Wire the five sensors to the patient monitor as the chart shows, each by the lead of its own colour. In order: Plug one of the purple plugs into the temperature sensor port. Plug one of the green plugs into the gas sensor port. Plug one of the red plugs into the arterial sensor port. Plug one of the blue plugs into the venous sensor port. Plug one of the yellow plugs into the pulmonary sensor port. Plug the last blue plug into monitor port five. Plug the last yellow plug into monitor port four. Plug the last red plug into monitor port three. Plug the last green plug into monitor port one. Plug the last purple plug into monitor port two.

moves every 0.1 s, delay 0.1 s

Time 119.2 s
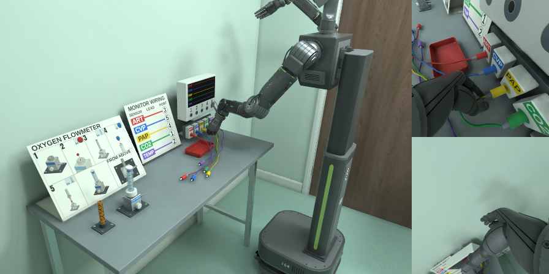C523 R581505738422534447461540583081t513490603i518589604m503590605r489590602l476588586e685527738 L507672669483580557553458574000t513471604i514452606m505464563r491466555l482467550e562610597

Lt500496500i501506499
Lt500496500i501506498
Lt500496500i501505498
Lt499495500
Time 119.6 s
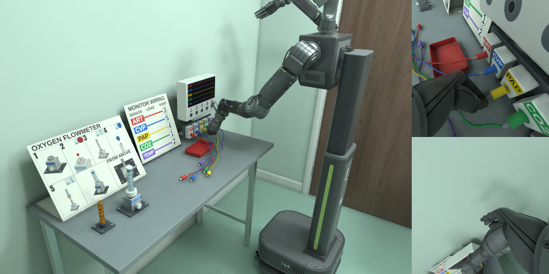C523 R581505738422534447461540583081t513490603i518589604m503590605r489590602l476588586e685527738 L507672669483580557553458574000t513467605i514457605m505464563r491466555l482467550e562610597

Lt500494500
Lt500493499
Lt500493499i500503500
Lt501493498i500503499
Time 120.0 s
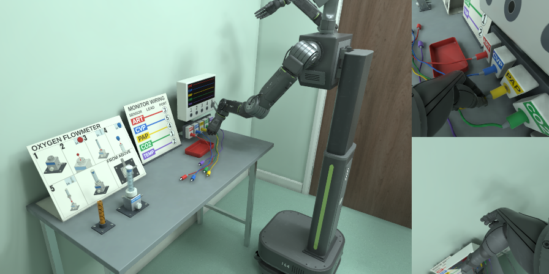C523 R581505738422534447461540583081t513490603i518589604m503590605r489590602l476588586e685527738 L507672669483580557553458574000t512465606i515456605m505464563r491466555l482467550e562610597

Lt502483494i502513495m500500498r500500499l500500498
Lt503475490i504521490m500500497r500500497l501500498
Lt503474488i504523488
Li503523488m500500497r500500498l501499498
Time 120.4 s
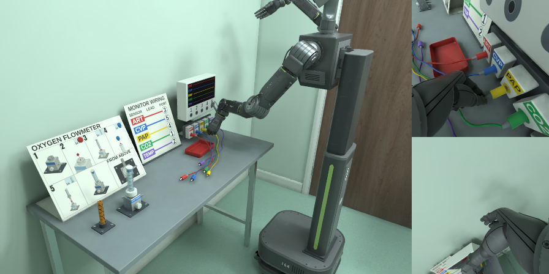C523 R581505738422534447461540583081t513490603i518589604m503590605r489590602l476588586e685527738 L507672669483580557553458574000t512463605i515456606m505463560r491466553l482467549e562610597

Lr500500498
Lm500500497r500500498l500500498
Lr500500498l500500498
L500499499m500500497r500500498
Lr500500498l500499498
L499499500m500500498r500499498
L498499500m500500498l500499498
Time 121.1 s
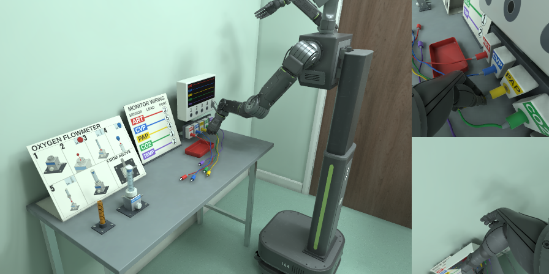C523 R581505738422534447461540583081t513490603i518589604m503590605r489590602l476588586e685527738 L506672669483580557553458574000t511462605i514456606m505463556r492466550l482466545e562610597

L497499501m500500498r500499499
L496499502r500499499l500499499
L495499503m500499498
L493499505r500499499
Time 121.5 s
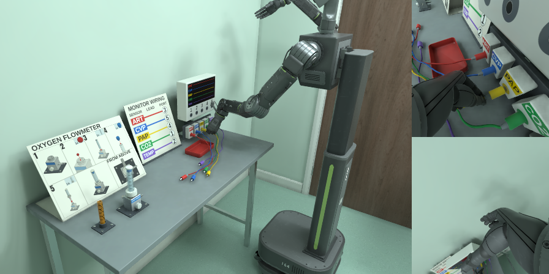C523 R581505738422534447461540583081t513490603i518589604m503590605r489590602l476588586e685527738 L506672669483580557553458574000t510462605i514456606m505463554r492465548l482465543e562609598

L492499506
L490499508
L489499508
L488499509t509479491
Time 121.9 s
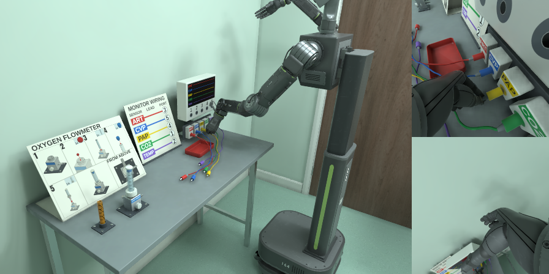C523 R581505738422534447461540583081t513490603i518589604m503590605r489590602l476588586e685527738 L504673670483581557552458574000t506459603i514458605m505461553r492464547l482465543e561608600

L488497509
L487496510
L490497508
L490497508
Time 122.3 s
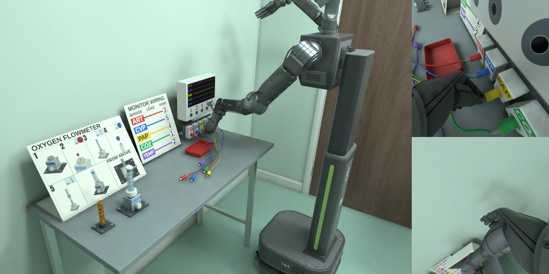C523 R581505737422534447461540583081t513490603i518589604m503590605r489590602l476588586e684527738 L503673671484581557552458575000t504457602i514459605m505460553r492464547l482465543e560607603

L490497508
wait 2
Li504520490
L492497507t511492497i502511495m500501501r500501501l500500501
L493498505t509511502i500493500m500502504r500501503l500501503
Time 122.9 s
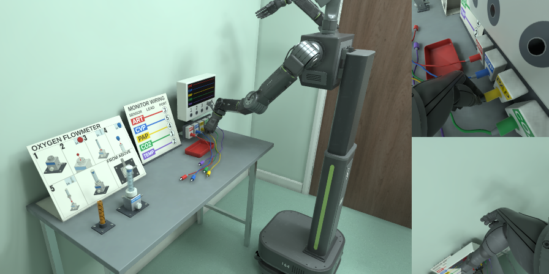C523 R582504737422533447461539583081t513490603i518589604m503590605r489590602l476588586e685527738 L502672671484581556552458575000t503457602i514459605m505460553r492464547l482465543e560606604

L495498504t507525502i498481500m500503508r500503506l501503505
L497499502t508529503i498478500m500502506r500501507l501502505
L501499497t510524501i498481499
L507498492t504509500i499493500m500500502r500500502l500500502e499503488
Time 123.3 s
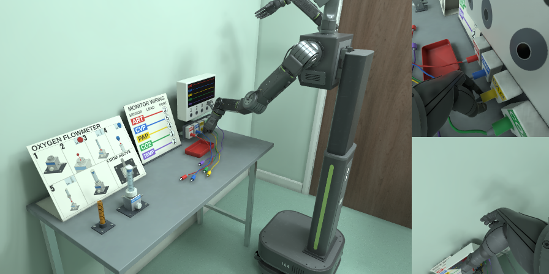C523 R581505738422534447461540583081t513490603i518589604m503590605r489590602l476588586e685527738 L501672673483580557553458574011t509477604i513442605m505463559r492467553l482467548e560606604

L510494489501501501500t501501500i500500501m500501503r500500501
L510491487500501501500l500500501
L511488486500502502500
L511482486499504504500t500499500
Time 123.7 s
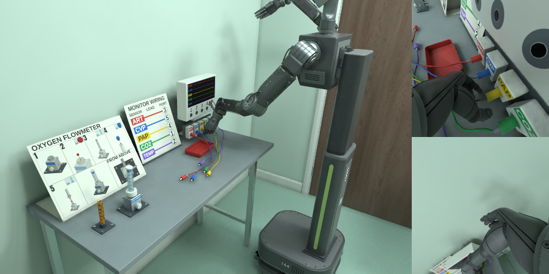C523 R581505738422534447461540583081t513490603i518589604m503590605r489590602l476588586e685527738 L504671670483580558553458574023t513485604i513436606m505464562r492466555l482467550e560608599

L514475486499505505500i500501499
L516465481498507507500
L516456479498508509500i500501500e483490458
L512457476498508509500e455463456
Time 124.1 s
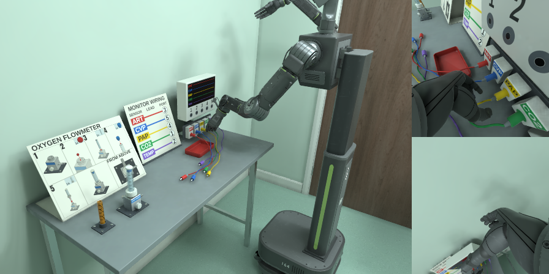C523 R581505738422534447461540583081t513490603i518589604m503590605r489590602l476588586e685527738 L508664666482580557559462571021t513484604i513437605m505464562r492466555l482467550e560610589

L508464474498507507500e444447461
L504472470498505505500e447442467
L502474469498505504500e459446472
L502465464497506506500e463439469
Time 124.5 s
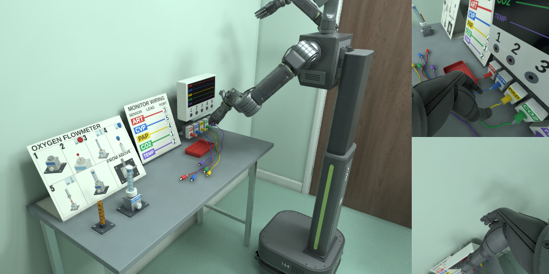C523 R581505738422534447461540583081t513490603i518589604m503590605r489590602l476588586e685527738 L511650658478579557568470567021t513484604i513437606m505464562r492466555l482467550e546597575

L503453455497508508500e468431463
L504445446496509510500e477428454
L504442442496510510500e491435447
L504441442496510510500e505445441
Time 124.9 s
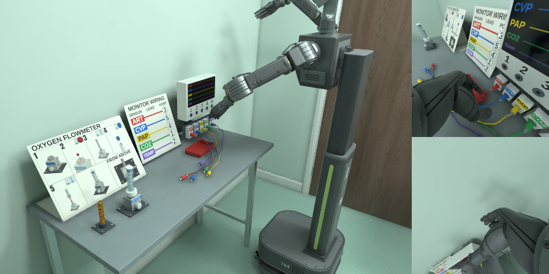C523 R581505738422534447461540583081t513490603i518589604m503590605r489590602l476588586e685527738 L511637645476579557576479561021t513484604i513437606m505464562r492466555l482467550e535576563

L504440443497510511500e518454436
L504442447497510511500e527460436
L504446451497509510500
L503457461498508508500
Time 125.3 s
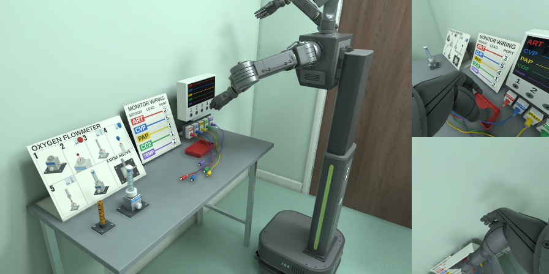C523 R581505738422534447461540583081t513490603i518589604m503590605r489590602l476588586e685527738 L513617626473578557585491553021t513484604i513437606m505464562r492466555l482467550e539559543

L502469472498506506500
L501481484
L500490492
L500496497500500501500
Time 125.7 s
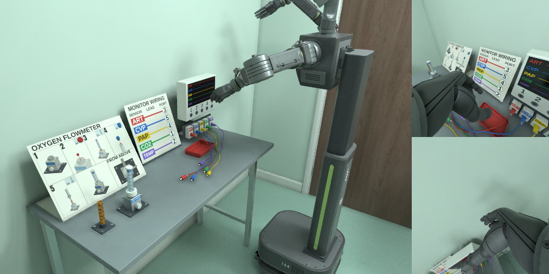C523 R581505738422534447461540583081t513490603i518589604m503590605r489590602l476588586e685527738 L513605615471577557589499546021t513484604i513437606m505464562r492466555l482467550e548551529

hold
hold
hold
hold
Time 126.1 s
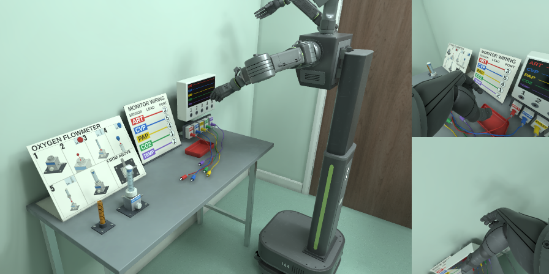C523 R580505738422534447461540583081t513490603i518589604m503590605r489590602l476588586e685527738 L513605615471577557589500546021t513484604i513437606m505464562r492466555l482467550e549551529

hold
hold
L501500500
hold
hold
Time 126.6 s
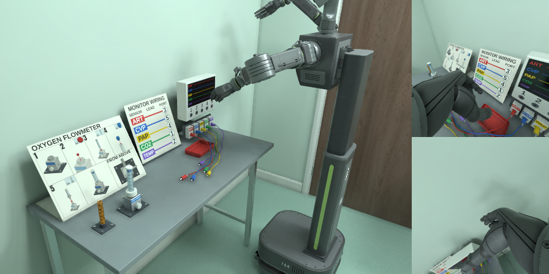C523 R581505738422534447461540583081t513490603i518589604m503590605r489590602l476588586e685527738 L513605615471577557589500546021t513484604i513437606m505464562r492466555l482467550e549551529

B500501500
B500505500
B500511500
B499519500
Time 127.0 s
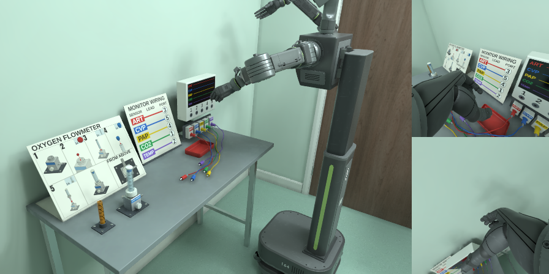C523 R580505738422534447461540583081t513490603i518589604m503590605r489590602l476588586e684527738 L513605615471577557589500546021t513484604i513437606m505464562r492466555l482467550e548551528

B499526500
B499532500
B499538500
B499543500
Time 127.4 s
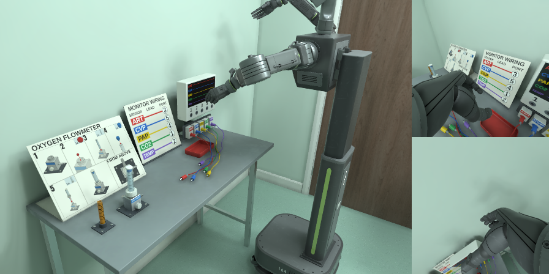C523 R574505729422534447461540583081t513490603i518589604m503590605r489590602l476588586e678527729 L507605606471577557589500546021t513484604i513437606m505464562r492466555l482467550e542551520

B499548500
B499553501
B498557501
B498561500
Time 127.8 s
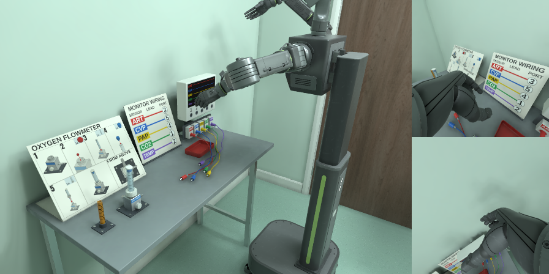C523 R562505713422533447461540583081t513490603i518589604m503590605r489590602l476588586e666527713 L495604590471577557589500546021t513484604i513437606m505464562r492466555l482467550e530551503

B498563500
B498565500
B498566501
B499567501
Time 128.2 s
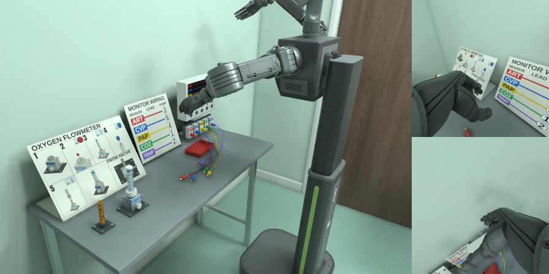C523 R544505687422534447461540583081t513490603i518589604m503590605r489590602l476588586e650527691 L476605564471577557589500546021t513484604i513437606m505464562r492466555l482467550e514551481

B499567500
B498567500
B498565500
B498562501
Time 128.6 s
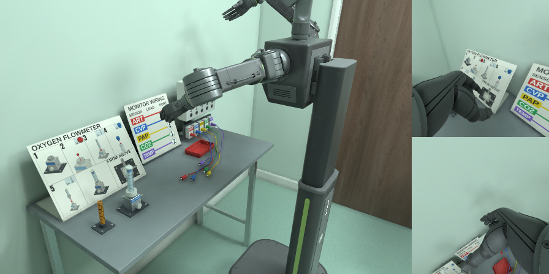C523 R528505667422534447461540583081t513490603i518589604m503590605r489590602l476588586e633527668 L461605544471577557589500546021t513484604i513437606m505464562r492466555l482467550e497551458

B498559500
B498556500
B499551500
B499546501
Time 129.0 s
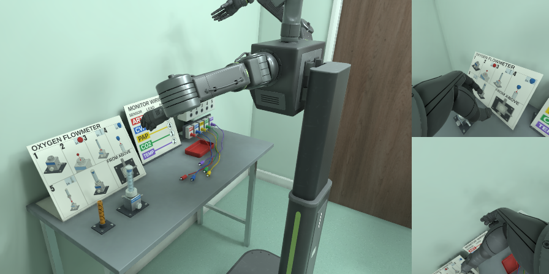C523 R513505645422534447461540583081t513490603i518589604m503590605r489590602l476588586e617527647 L446605522471577557589499546021t513484604i513437606m505464562r492466555l482467550e482551437

B499541500
B499536500
B499529500
B499523500
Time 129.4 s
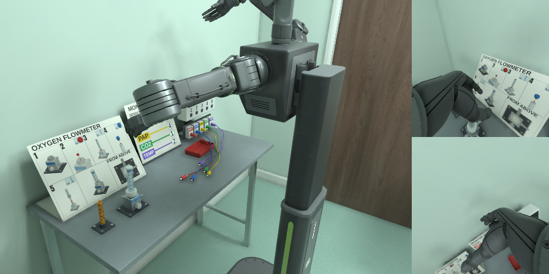C523 R502505631422534447461540583081t513490603i518589604m503590605r489590602l476588586e607527632 L435605508471577557589499546021t513484604i513437606m505464562r492466555l482467550e471551422

B500516500
B500509500
hold
hold
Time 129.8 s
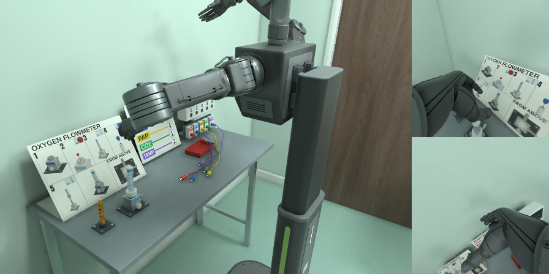C523 R497505624422534447461540583081t513490603i518589604m503590605r489590602l476588586e602527626 L430605501471577557589499546021t513484604i513437606m505464562r492466555l482467550e467551416

hold
hold
hold
hold
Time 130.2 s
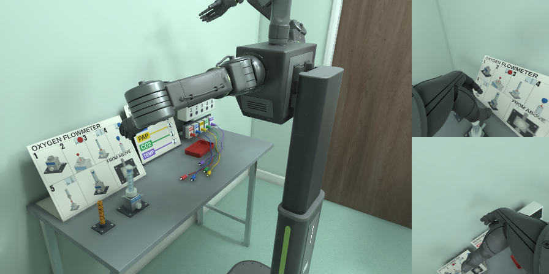C523 R498505625422534447460540583081t513490603i518589604m503590605r489590602l476588586e602527626 L431605502471577557589500546021t513484604i513437606m505464562r492466555l482467550e467551416

hold
hold
hold
hold
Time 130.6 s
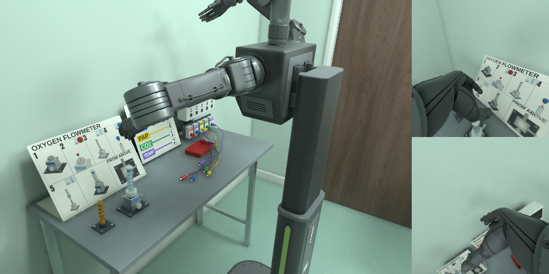C523 R498505625422534447460540583081t513490603i518589604m503590605r489590602l476588586e602527626 L431605502471577557589500546021t513484604i513437606m505464562r492466555l482467550e467551416

Ri499500500m500489500r500496501
Ri497500500m500467492r500476499l501487505
Ri496500500m501453473r501450481l504461502
Ri496500500m502462461r502452459l506448481
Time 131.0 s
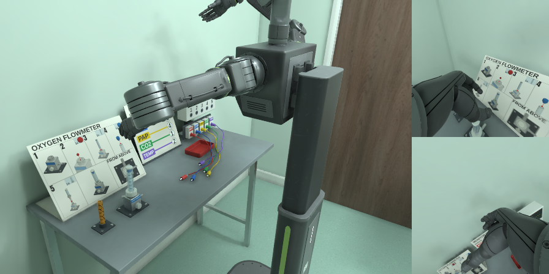C523 R498505625422534447460540583080t513490603i516589604m503574604r489581603l477584588e602527626 L431605502471577557589500546021t513484604i513437606m505464562r492466555l482467550e467551416

Rm502482468r502473457l504462461
Rr501494474l502486467
Rm500499495l500499482
Rm500500498l501500496
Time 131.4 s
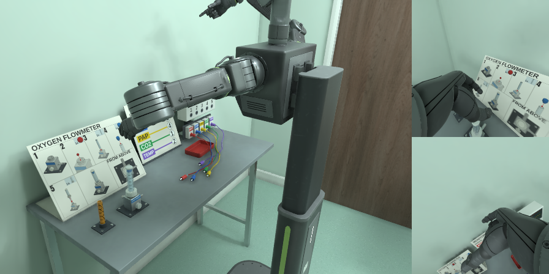C523 R498505625422534447460540583061t513489603i513589604m505537564r491533558l482532556e602527626 L431605502471577557589500546021t513484604i513437606m505464562r492466555l482467550e467551416

R501502498t500504501i500491501r500500499l501500497
R500509497502500499500t500510501i500486501
R498521494504500498500t500512501i500485501
R495537490507499496500t500513500i500487500
